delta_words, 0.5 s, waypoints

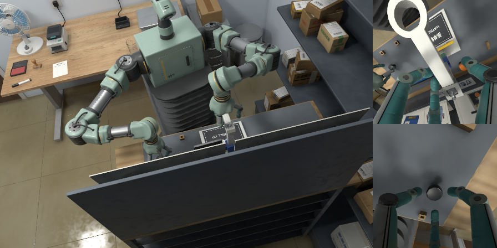R -283 1210 670, 0 100 0, -100 0 -2, 58, tips 0 -37 146, 32 19 147, -32 18 146. L 24 979 690, -1 100 3, 98 0 21, 45, tips 0 65 145, 11 -7 146, -12 -7 146. Base. Camera 2137, -10 82 57, 99 12 0

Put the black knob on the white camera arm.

R right 0t500500500i500500500m501500500 L right 0 open 21t500509502i510494501m490494501 B500500500
